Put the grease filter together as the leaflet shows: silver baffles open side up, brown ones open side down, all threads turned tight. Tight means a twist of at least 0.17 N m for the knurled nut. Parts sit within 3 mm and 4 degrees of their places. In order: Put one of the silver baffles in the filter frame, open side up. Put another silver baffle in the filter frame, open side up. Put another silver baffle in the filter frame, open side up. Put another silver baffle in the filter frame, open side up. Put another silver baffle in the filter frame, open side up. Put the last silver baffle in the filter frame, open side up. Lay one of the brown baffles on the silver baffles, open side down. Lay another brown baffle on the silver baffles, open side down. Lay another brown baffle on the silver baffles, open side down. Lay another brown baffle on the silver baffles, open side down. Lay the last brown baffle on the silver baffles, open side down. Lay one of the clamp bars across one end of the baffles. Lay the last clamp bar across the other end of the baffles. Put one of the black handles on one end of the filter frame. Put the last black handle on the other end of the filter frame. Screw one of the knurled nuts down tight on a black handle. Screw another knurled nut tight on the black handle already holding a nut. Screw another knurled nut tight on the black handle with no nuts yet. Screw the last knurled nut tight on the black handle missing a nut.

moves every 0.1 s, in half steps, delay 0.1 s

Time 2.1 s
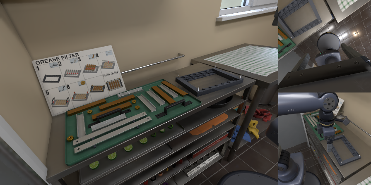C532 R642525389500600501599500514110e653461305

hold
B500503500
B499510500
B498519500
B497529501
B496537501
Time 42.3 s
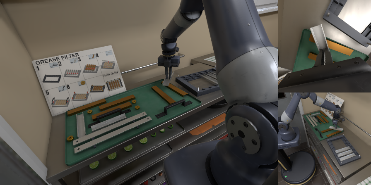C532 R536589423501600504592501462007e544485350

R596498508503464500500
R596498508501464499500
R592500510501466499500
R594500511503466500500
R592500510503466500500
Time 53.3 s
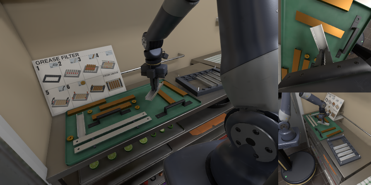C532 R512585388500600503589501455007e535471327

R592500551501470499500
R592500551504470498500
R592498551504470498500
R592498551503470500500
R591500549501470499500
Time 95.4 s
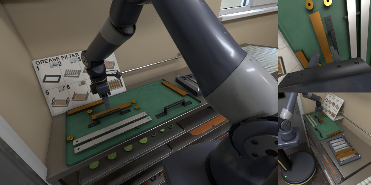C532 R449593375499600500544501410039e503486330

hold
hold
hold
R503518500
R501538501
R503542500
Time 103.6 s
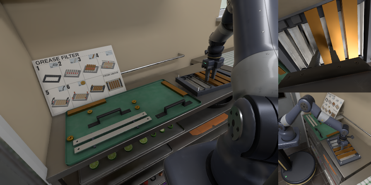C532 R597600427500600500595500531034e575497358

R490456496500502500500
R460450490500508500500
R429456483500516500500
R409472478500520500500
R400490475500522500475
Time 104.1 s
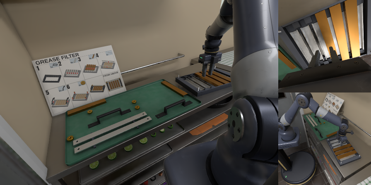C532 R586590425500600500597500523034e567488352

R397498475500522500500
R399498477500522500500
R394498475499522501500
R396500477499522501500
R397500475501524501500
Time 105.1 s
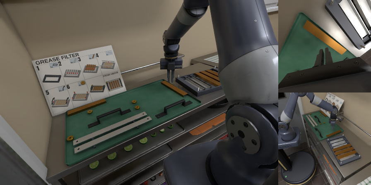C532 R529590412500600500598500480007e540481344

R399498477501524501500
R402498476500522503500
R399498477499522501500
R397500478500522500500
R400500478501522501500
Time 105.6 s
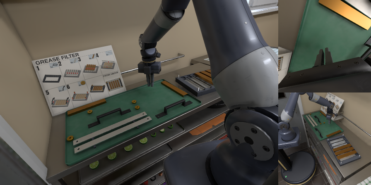C532 R502589406500600500592500461007e529482342

R399498477501522501500
R397498475499522501500
R399498477499524501500
R399498477501524501500
R399498477501522501500
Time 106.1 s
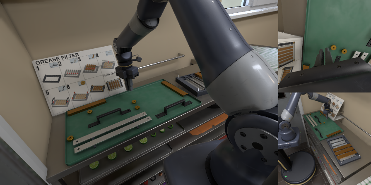C532 R474590400500600500581500442007e515486341

R399500477500522500500
R400500478500522500500
R397498478500522503500
R397498478500522503500
R396498477501522501500
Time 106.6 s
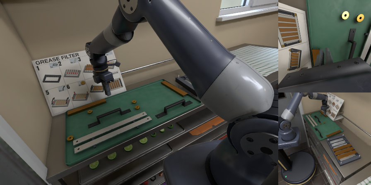C532 R442590393500600500565500424007e497499339

R399498477501522501500
R403500478501522501500
R410504479501520501500
R434514485499514501500
R460520490499510501500
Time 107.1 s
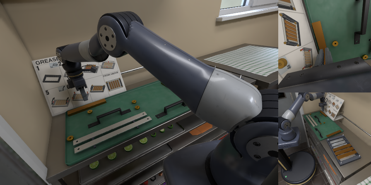C532 R415591387500600501549501413007e482519338

R483514495
R494504497
hold
hold
hold
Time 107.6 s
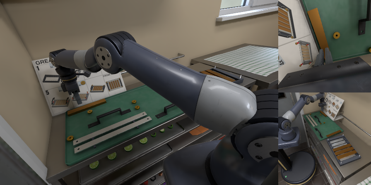C532 R411593386499600500546500411007e481523338

hold
R504498498
R506498500
hold
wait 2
R513508504
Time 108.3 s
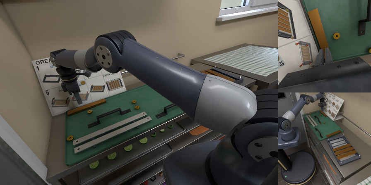C532 R412593387499600500546500411007e481523338

R522520509
R529528513
R527528512
R517522505
R507516501
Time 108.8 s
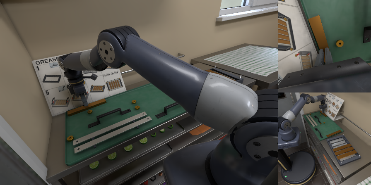C532 R417600390499600500546500411007e483520340

hold
R503500497
R507500493
R509500487
R511500483
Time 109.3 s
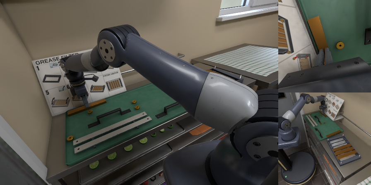C532 R418601389499600500546501411007e483520340

R509500484
R505500488
R503498494
R503492497
R501486499500500500530
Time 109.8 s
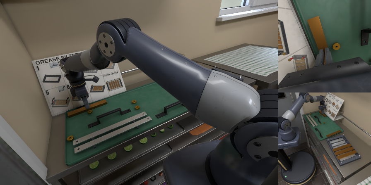C532 R419601387499600500546500411007e484516339

R501478499
R501476499
R501484499
hold
hold
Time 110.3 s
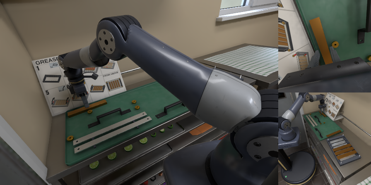C532 R419597387499600500546500411037e485514338

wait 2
R487500493
R476502488
R484512491
R496518499501500501500
R503524500
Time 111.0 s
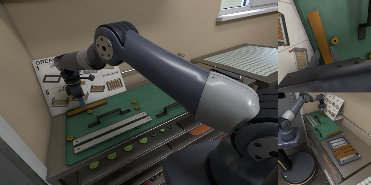C532 R415599385500600500546500411037e483518338

R501520499
R501512499
hold
hold
R503498500500500500482
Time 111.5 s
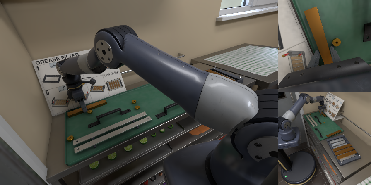C532 R415603385499600501546501411037e482520338

hold
hold
R503498497
hold
hold
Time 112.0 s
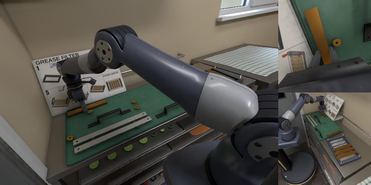C532 R415603385499600501546501411031e482520338

hold
R506476500
R513452501500498500500
R537434507500492500500
R566432512500486500500
R588444517500480500500
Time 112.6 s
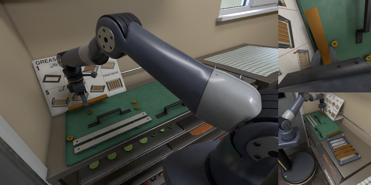C532 R420593387499600501550501413031e485513338

R600466519500476497500
R607484520500476497500
R607494520501476499500
R608498522501476499500
R608498522501474499500
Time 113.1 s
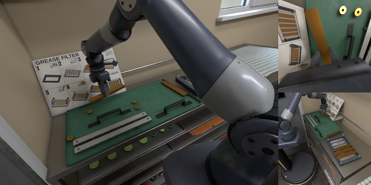C532 R448587393500600501568501427031e501494337

R607496520501474499500
R607496520500476497500
R605498522500476497500
R605498522500476500500
R605498522500476500500
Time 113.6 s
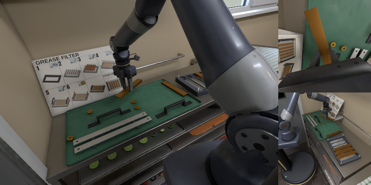C532 R477587399501600502584501445031e516484338

R608498522501476499500
R608498522501476499500
R607498523501476499500
R603496522501476499500
R607498523501474499500
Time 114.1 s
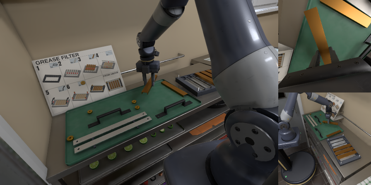C532 R509587407500600503595501468031e533479340

R605498522501474499500
R607498520501476499500
R605498522503476500500
R604498523503476500500
R607498523501474499500
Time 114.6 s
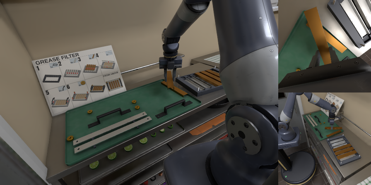C532 R536587412500600504599501489031e543478342

R604498520501476499500
R603498522501476499500
R603500522500476500500
R601502521501476501500
R596504521503478500500
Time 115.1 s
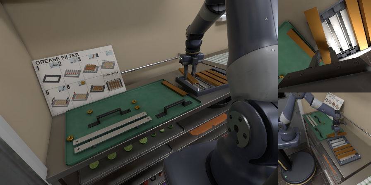C532 R564587419499600505599501513031e557481346

R591510520501478499500
R580518517501480499500
R557528512503486500500
R537532507503492500500
R517520502
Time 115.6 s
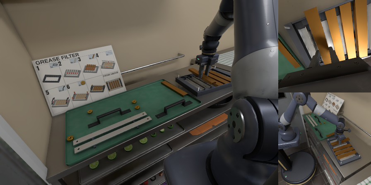C532 R585593424498600506595500530031e568487351

hold
hold
hold
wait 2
R497498497
hold
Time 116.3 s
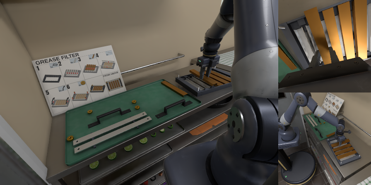C532 R587594424498600506595500531031e569489352

hold
hold
R501510499
R501520499
R501518496
R500512494499498499500
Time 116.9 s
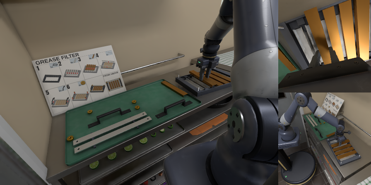C532 R587597424498600506595500531031e570490353

R501514496494500497500
R501516499490500496500
R499508499491500497500
R499502499
hold
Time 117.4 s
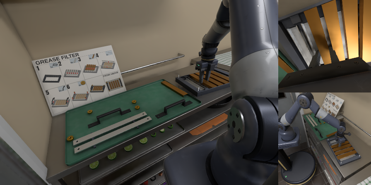C532 R587601424500600500595500531031e569493356

hold
R501500499500500500510
hold
hold
R503500500
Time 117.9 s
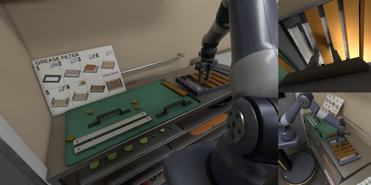C532 R586601423500600500595500531041e569493356

R503500500
R503500500501500499493
hold
hold
hold
hold
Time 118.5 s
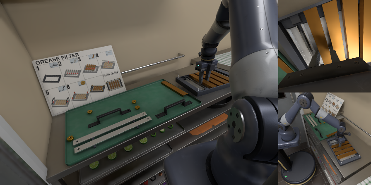C532 R587601424501600501595499531034e569493356

R499478499
R493456496500498503500
R466446490501496501500
R438452481500494500500
R417468477500492500500
R407488473500490500475
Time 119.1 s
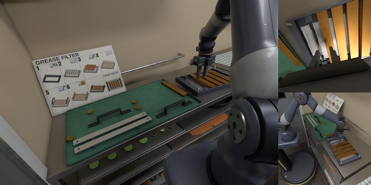C532 R579591422500600501594500533034e565487351

R400498472500490500500
R403498472500490500500
R403500472499490501500
R410504473499490501500
R436514481500492500500
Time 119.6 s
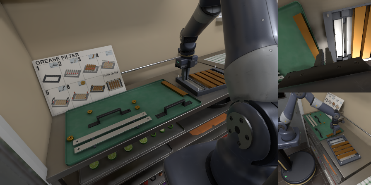C532 R552590415500600501591500542007e552481346

R461520489
R483516492
hold
R501500499
hold
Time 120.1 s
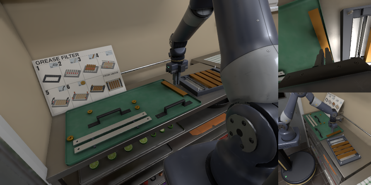C532 R542593412500600501589500545007e547481346

hold
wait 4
R497510509
R492522520
R490530526
R488530524
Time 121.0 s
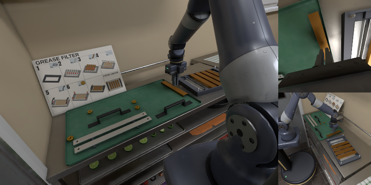C532 R541597415500600500589500545007e547483349

R492524514
R497514503501498501500
R501506499
R501502499
R496502496
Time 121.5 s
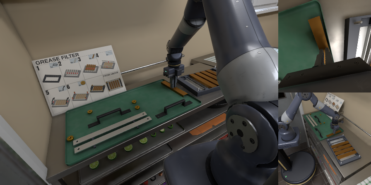C532 R539601418500600501589500546007e546488353

R488502492
R485502489
R487502491
R493502493
hold
